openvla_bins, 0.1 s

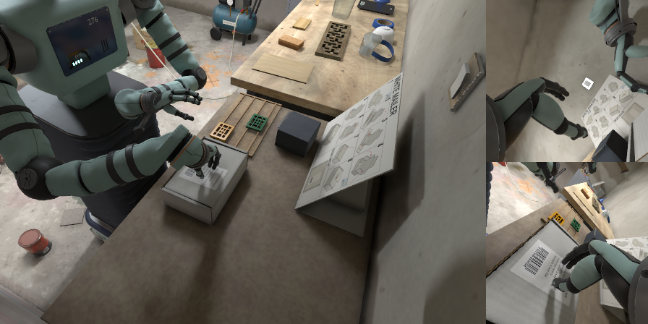R -98 22 737, -6 66 75, 51 -63 59, 30, tips 13 18 104, 17 60 105, 4 61 105. L -139 -147 772, 91 33 24, -38 46 81, 67, tips 12 1 104, 18 -78 105, 3 -79 106. Base. Camera 665, 6 -66 -75

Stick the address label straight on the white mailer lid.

125 128 131 128 128 128 95 128 128 128 128 128 128 128 128 128 127 127 128 128 128 128 210 128 128 128 128 128 128 128 128 128 128 128 128
